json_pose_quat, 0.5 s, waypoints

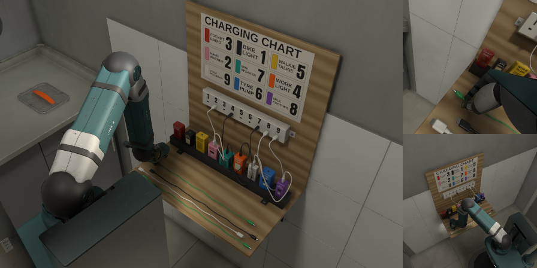R 297 -444 865, 29 1 -96, 7 -100 1, 0, tips 14 39 124, 16 56 126, 6 44 71. Base. Camera -573 216 1989, 51 -54 -67, -73 -69 0
{"arm": {"position": [0.297, -0.444, 0.865], "rotation": [0.002, -0.989, -0.036, -0.145], "gripper": 0.000, "thumb": [0.014, 0.039, 0.124], "index": [0.016, 0.056, 0.126], "middle": [0.006, 0.044, 0.071]}, "base": [0.000, 0.000, 0.000]}

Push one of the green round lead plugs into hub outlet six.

{"arm": {"position": [0.345, -0.440, 0.862], "rotation": [0.004, -0.983, -0.036, -0.182], "thumb": [0.016, 0.037, 0.125], "index": [0.016, 0.057, 0.126], "middle": [0.006, 0.044, 0.074]}}
